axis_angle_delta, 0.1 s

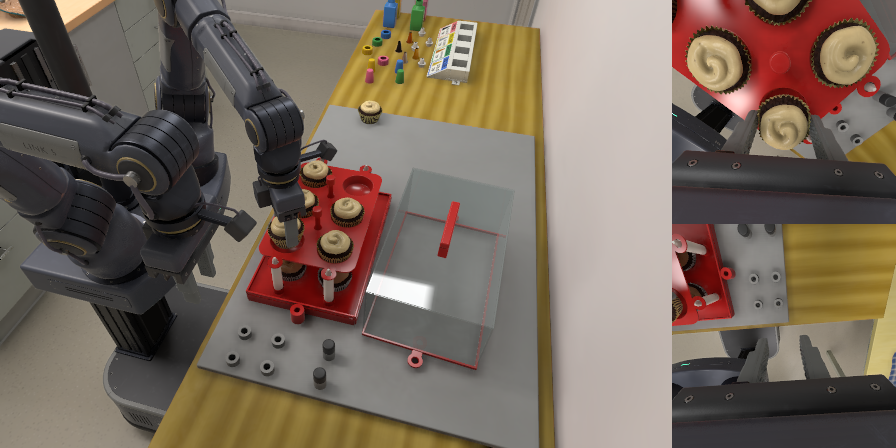R 381 -328 263, 0 1 -100, 0 -100 -1, 36. L 420 -105 155, 0 0 -100, 61 -79 0, 59. Base. Camera 665 -670 800, -18 67 -72, 97 26 0

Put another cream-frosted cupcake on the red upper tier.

left position: 0.0 0.0 -1.7; gripper: 5.8
base: 0.0 0.0 0.0
